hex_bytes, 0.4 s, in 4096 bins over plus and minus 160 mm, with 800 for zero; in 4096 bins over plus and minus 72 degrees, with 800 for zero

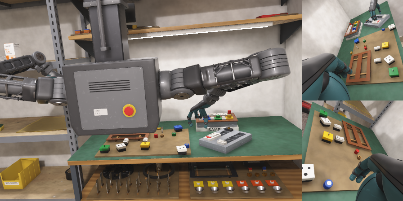R 211 410 1232, 1 100 -1, -77 1 63, 69, tips 15 5 124, 23 86 126, 7 91 125, -10 40 66. L -488 209 1311, -1 100 1, -92 0 -40, 96, tips 15 12 123, 21 -106 124, 4 -106 125, -13 -107 122. Base. Camera 538, -2 21 98, 100 8 0

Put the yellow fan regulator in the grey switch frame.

9E0C5087E7FF8017046CC7FF8268018007EA8017FF7E88018008007F2800800800800800800000800800800800800800800800800800800800800800800
